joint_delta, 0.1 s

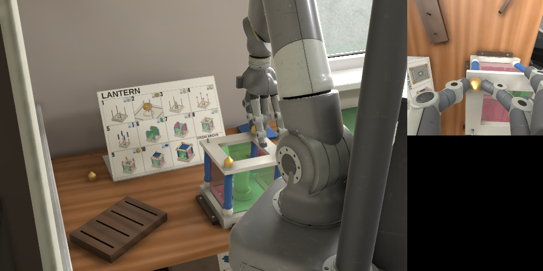R joints 30 21 -26 113 -3 57 140, 353 -384 204, 1 0 -100, -78 63 0, 18, tips 0 -21 175, 30 94 176, 0 20 177, -30 103 173. Torso joints 776. Base. Camera -166 780 793, 46 -77 -44, -86 -51 -1

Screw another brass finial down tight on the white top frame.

R447510438501527505726485t500511496i500500500m500481493r500505497 B500500500
